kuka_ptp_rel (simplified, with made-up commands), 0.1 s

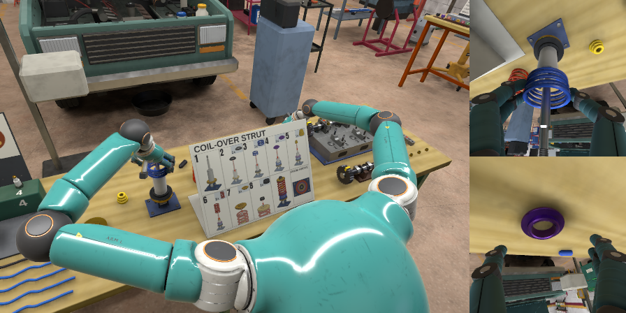R joints 100 71 -90 70 113 -41 -100, 702 -324 62, 47 29 -84, -41 91 9, 126, tips 0 -75 146, 12 74 147, -12 74 147. L joints 93 85 -55 112 -89 71 112, 552 242 193, 40 -23 -89, 49 87 -1, 62, tips 0 40 145, 12 -39 147, -12 -39 147. Torso joints 414. Base. Camera -185 358 850, 67 -37 -64, -43 -90 6

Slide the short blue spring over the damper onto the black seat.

R: PTP_REL {A1 -0.02, A2 -0.01, A3 0.02, A4 -0.04, A5 0.03, A6 -0.01, A7 -0.05}
L: PTP_REL {A1 -1.98, A2 -0.47, A3 -0.83, A4 0.62, A5 -2.41, A6 -1.94, A7 0.77}
L: GRIP(47.1)
